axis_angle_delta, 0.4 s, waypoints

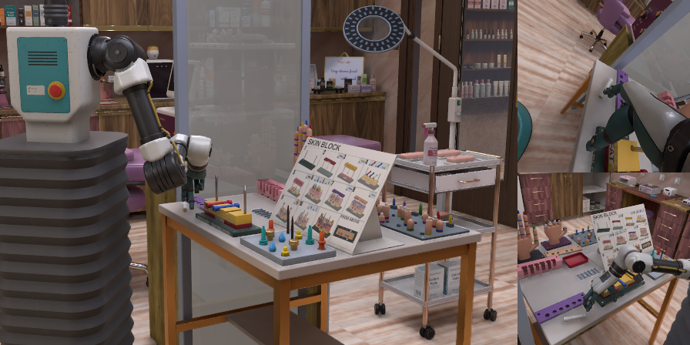R 351 -261 51, -1 2 -100, 91 42 0, 96, tips 15 -12 123, 24 106 124, 7 106 126, -10 40 66, -22 39 60. Base. Camera -1843 -875 588, 97 17 -19, 17 -99 0

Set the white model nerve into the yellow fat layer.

position: 0.2 0.1 -0.1; rotation: -0.68 0.73 0.07 0.1; thumb: 0.0 0.0 0.1; index: 0.0 0.0 -0.1; middle: 0.0 0.0 0.0; ring: 0.0 0.0 0.0; little: 0.0 0.0 0.0
base: 4.1 -0.4 11.0
